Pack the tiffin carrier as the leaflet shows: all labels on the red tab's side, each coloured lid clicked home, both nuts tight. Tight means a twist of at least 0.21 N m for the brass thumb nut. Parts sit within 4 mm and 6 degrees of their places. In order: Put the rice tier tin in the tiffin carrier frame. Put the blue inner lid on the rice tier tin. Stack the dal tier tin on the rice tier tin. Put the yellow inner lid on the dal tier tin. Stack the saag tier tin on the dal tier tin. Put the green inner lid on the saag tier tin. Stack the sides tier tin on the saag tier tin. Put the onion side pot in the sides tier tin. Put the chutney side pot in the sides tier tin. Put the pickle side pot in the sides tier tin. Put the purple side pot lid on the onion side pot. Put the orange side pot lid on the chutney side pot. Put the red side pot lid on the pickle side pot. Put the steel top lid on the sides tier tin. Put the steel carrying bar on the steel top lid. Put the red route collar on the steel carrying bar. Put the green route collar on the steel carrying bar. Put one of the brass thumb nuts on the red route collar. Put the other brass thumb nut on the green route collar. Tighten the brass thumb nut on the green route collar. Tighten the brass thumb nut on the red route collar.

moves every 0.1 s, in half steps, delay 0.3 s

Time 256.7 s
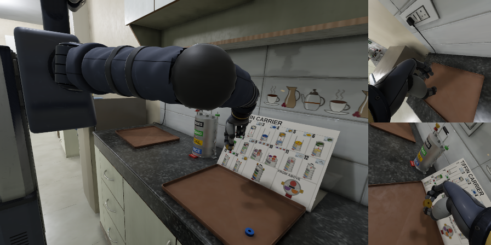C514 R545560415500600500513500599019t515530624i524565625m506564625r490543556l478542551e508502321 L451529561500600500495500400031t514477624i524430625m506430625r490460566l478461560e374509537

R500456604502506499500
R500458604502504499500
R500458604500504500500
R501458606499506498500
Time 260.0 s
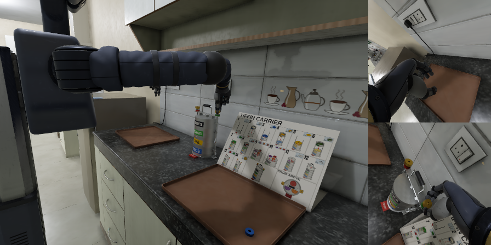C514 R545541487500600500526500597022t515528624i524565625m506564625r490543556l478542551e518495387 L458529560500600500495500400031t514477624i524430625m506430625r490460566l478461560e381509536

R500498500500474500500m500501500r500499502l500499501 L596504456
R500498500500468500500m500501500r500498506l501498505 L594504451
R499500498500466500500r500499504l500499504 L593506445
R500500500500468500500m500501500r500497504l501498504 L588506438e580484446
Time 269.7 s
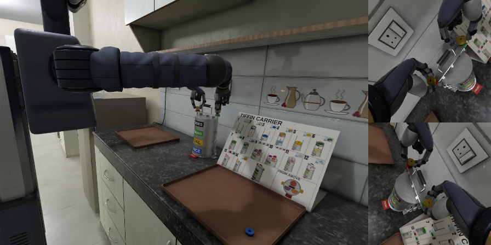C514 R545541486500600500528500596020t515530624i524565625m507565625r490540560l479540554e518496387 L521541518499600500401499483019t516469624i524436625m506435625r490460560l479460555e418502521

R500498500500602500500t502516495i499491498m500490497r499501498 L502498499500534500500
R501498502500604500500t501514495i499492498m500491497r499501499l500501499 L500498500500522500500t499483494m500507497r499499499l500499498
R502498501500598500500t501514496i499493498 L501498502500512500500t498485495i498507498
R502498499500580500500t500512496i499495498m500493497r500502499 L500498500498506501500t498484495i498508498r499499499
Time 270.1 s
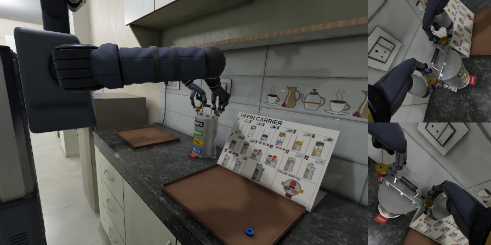C514 R545541486500600500580500560020t516531624i524565625m506565625r491541558l479541552e517491389 L521541518500600500402500519019t517470624i524436625m506436625r491459557l479459552e419503520

R502498499498556499500i499496499m500494498 Lt498483494r500498499
R501498498498528499500t501512497 L500498500500500500500i499509497
Rt502514496 Lm500508497
R501498498 L502498499
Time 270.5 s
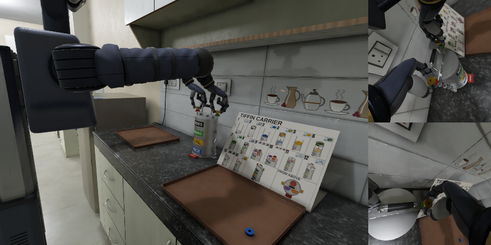C514 R545541487500600501600500499020t515529624i524564625m506564625r490542556l478542551e511490404 L521541518500600500404500528019t516470624i524435625m506435625r490458556l478459551e421504519

Rt501516495i499495498m499493497
Rt501518495i499494498m499492497
R501498498500496500500t501511497i499496499m500495498 Lt499489497i499505499m500505498
R501498498501490502500t500502500i500499500m501499500 Lt500498500i500501500m500501500
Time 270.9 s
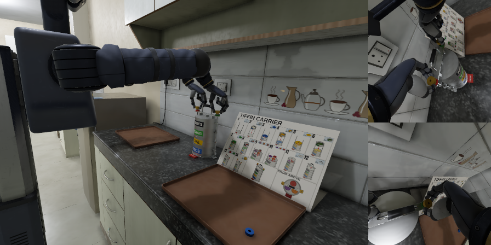C514 R545541487500600500600500492020t516529624i524564625m506564625r490543556l478542551e509490408 L521541518500600500404500528019t516470624i524436625m506436625r490457556l478459551e421504519

R501498498501476502500t500498500i500501500m501501500 L500498500500498500500t500501500i500499500m500499500
R499500498500454500500t500497500i500503500m500503500e522490459 L500498500500496500500t500502500i500498500m500498500
R499500498500434500500 L500500500500496500500m500498500
R498500499501414502500 L499500498500494500500i500499500
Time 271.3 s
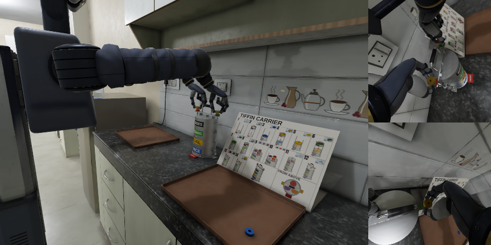C514 R545541487500600500600500496022t516528624i524564625m507565625r490543556l478542551e509490407 L521541518500600500404500528021t516471624i525435625m506435625r490457556l478459551e421504519

R498502499501404502500m500501500r500499502l500499501 L499500498500488500500
R498500499502400501500m500501500l500500503 L499500498500472500500
R498500501502402501500e516518454 L500500500500456500500
R498500501502408501500r500500503l500500502 L498500501500446500500
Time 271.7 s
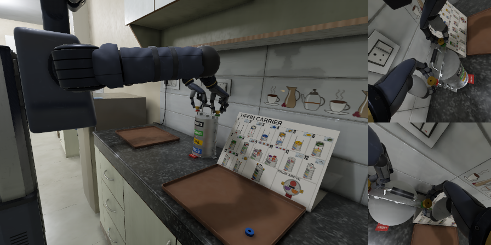C514 R545541486500600499589501546027t516526624i524567625m507567625r490543556l478542551e515490396 L521541518500600500403500524025t516473624i525433625m506433625r490457556l478459551e421504519

R500498500502412499500t499500500 L498500499500438500500
R501498502502418501500l500499501 L499500498500422500500
R501498502502426501500r500499502 L499500498500406500500t500501500
R499500502502448501500r500500502l500500501 L501498498500400500500r500501502l500501501
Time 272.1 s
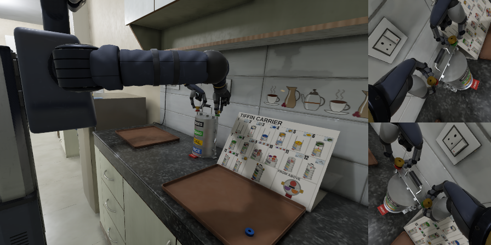C514 R545541486500600499539501592028t516526624i524568625m507568625r490542559l478542554e518494387 L521541518500600500400500491025t516473624i525433625m506433625r490457556l478459551e418503521

R500502500502470499500i500501500r500500502l500500502 L501498498500398500500
R500500500500482500500r500500502e496504507 L502500499501398502500i499500500r500501502l500501502e567482435
R500498500500486500500r500500502 L502498499501400502500r500502503l501502502
R500498500500490500500r500500502l501500501 L501498498501416502500l501501502
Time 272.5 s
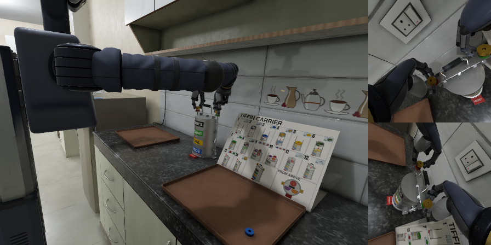C514 R545541487500600500495500600028t515525624i524567625m507568625r490542562l478541555e517500391 L521541518501600500428500431026t516474624i525433625m506433625r490458557l478459551e422499518

R500500500500492500500 L499500498501436502500r500500502
Rr500499501l500500501 L498500501501464502500m500499500r500500503l500500503
Rr500499501 Li500499500r500499503l500500503
Rl500499501 L496500501500498500500t499500500r500500503l500500503
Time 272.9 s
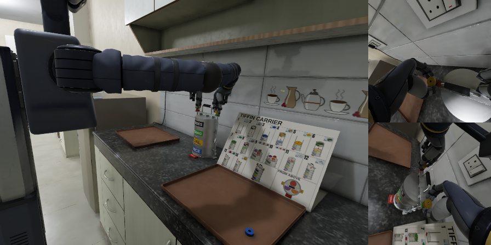C514 R545541487500600500485500599028t515525624i524568625m507568625r490542564l478541557e516500393 L522541518500600500486500401027t516474624i524433625m506433625r490460560l479461554e436497504

Rr500499501l501498502 Lr500500502
Ll500500502
Rt500504500i500497500m500496500 L500500500500502500500t500496500i500504500m500504500r500501502l501500502
Ri500496500m500495500 L500500500500506500500m500505500
